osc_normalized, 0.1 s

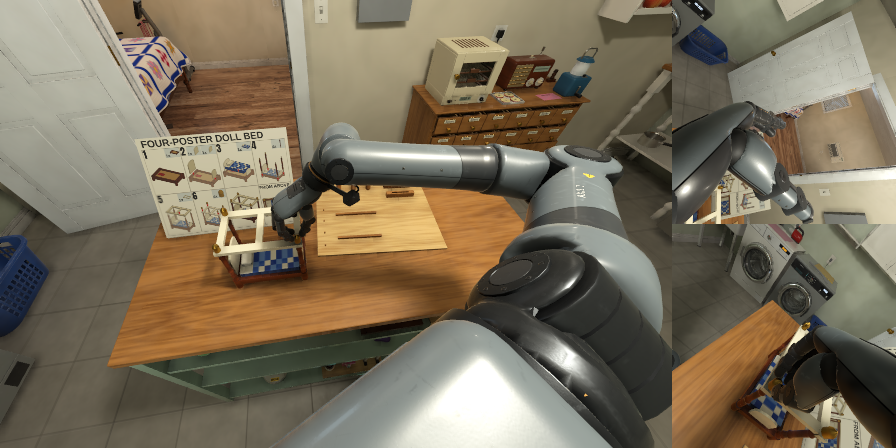R 464 -160 205, 1 0 -100, 31 95 0, 8, tips 17 35 123, 25 60 125, 6 58 124, -13 40 66. L 431 153 630, 67 -73 13, -71 -59 38, 96, tips 17 13 122, 29 -106 123, 6 -107 125, -18 -107 121. Base. Head -33 50. Camera 115 -42 659, 54 -35 -76, -54 -84 0

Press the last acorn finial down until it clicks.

[0.001, 0.000, 0.017, 0.000, 0.000, 0.000, 0.98, 0.000, 0.011, 0.000, -0.001, -0.011, 0.000, 0.000, 0.000, 0.000, 0.000, 0.000, 0.000, 0.000, 0.000, 0.000, 0.000, 0.000, 0.000, -1.00, 0.000, 0.000, 0.000, 0.000, 0.000, 0.000, 0.000, 0.000, 0.000, 0.000, 0.000, 0.000, 0.000, 0.000, 0.000, 0.000, 0.000]
